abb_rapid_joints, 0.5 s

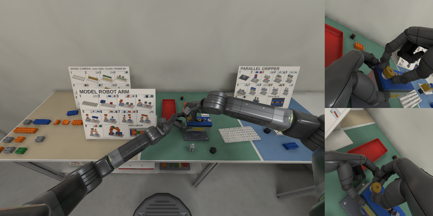R joints 75 49 -85 114 50 -64 52, 477 -147 989, 0 -1 -100, 95 32 -1, 21, tips 13 26 125, 25 62 126, 6 63 125, -10 40 60, -21 40 54. L joints 31 14 -58 86 26 -12 90, 477 -148 953, 0 -98 -21, -100 0 0, 53, tips 15 -12 124, 24 -80 125, 6 -80 125, -10 -43 56, -22 -42 51. Torso joints 375. Base. Head 0 45. Camera 74 -2 1469, 71 0 -71, 0 -100 0
T_ROB_R: MoveAbsJ [75.2,48.7,-84.8,113.5,49.9,-64.4,52.5], vmax, fine, tool0;
T_ROB_R: g_MoveTo 21.0;
T_ROB_R: Set_thumb [13.1,26.5,124.6];
T_ROB_R: Set_index [24.7,61.9,125.7];
T_ROB_R: Set_middle [6.1,63.1,124.9];
T_ROB_R: Set_ring [-9.7,39.8,59.6];
T_ROB_R: Set_little [-21.2,39.8,53.6];
T_ROB_L: MoveAbsJ [31.2,14.1,-58.5,86.3,26.3,-12.0,89.5], vmax, fine, tool0;
T_ROB_L: g_MoveTo 52.7;
T_ROB_L: Set_thumb [15.4,-12.3,124.5];
T_ROB_L: Set_index [23.7,-80.0,125.5];
T_ROB_L: Set_middle [6.2,-80.0,125.4];
T_ROB_L: Set_ring [-9.9,-42.8,56.2];
T_ROB_L: Set_little [-21.6,-41.6,50.7];
Set_torso [374.8];
Set_base [0.0,0.0,0.0];
Set_head [0.1,44.9];

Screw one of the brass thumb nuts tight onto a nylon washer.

T_ROB_R: MoveAbsJ [78.5,51.5,-88.3,108.1,68.5,-50.0,20.9], vmax, fine, tool0;
T_ROB_R: g_MoveTo 2.9;
T_ROB_R: Set_thumb [14.6,44.0,119.9];
T_ROB_R: Set_index [23.1,53.7,123.4];
T_ROB_R: Set_middle [6.1,56.9,122.7];
T_ROB_R: Set_ring [-10.1,40.3,62.2];
T_ROB_R: Set_little [-20.5,39.6,57.4];
T_ROB_L: MoveAbsJ [31.1,14.1,-58.5,86.2,26.3,-11.9,89.5], vmax, fine, tool0;
T_ROB_L: g_MoveTo 38.0;
T_ROB_L: Set_thumb [16.3,-27.1,122.7];
T_ROB_L: Set_index [22.8,-70.0,124.4];
T_ROB_L: Set_middle [6.0,-74.0,124.1];
T_ROB_L: Set_ring [-10.2,-42.3,55.8];
T_ROB_L: Set_little [-21.2,-41.6,50.6];
Set_torso [375.6];
Set_base [-0.1,0.0,0.0];
Set_head [0.0,44.9];
